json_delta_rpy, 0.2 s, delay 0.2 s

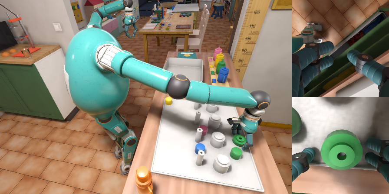R 432 -686 849, 1 0 -100, 50 87 0, 70, tips 0 -44 145, 12 43 146, -12 43 146. L 333 328 1097, -1 0 -100, 100 8 -1, 19, tips 0 19 145, 12 -17 147, -12 -17 147. Base. Camera -126 -922 1475, 32 73 -61, 89 -44 -6

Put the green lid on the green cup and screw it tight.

{"right": {"position": {"x": -0.5, "y": -0.7, "z": -1.3}, "grip": 0.42, "thumb": {"thumb_x": 0.0, "thumb_y": 11.2, "thumb_z": 0.0}, "index": {"index_x": 0.0, "index_y": -10.9, "index_z": 0.0}, "middle": {"middle_x": 0.0, "middle_y": -10.1, "middle_z": 0.0}}}
